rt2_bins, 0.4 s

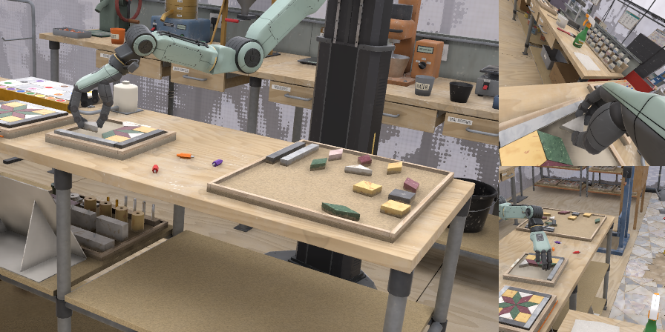R 814 -208 62, 2 -1 -100, 75 -66 2, 26, tips 20 33 148, 32 81 150, 7 76 149, -13 52 68. Base. Camera 1836 1290 535, -71 -63 -31, -68 73 8

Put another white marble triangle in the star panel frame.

0 126 130 123 128 126 139 229 128 128 128 128 128 128 128 128 128 128 128 128 128 128 128
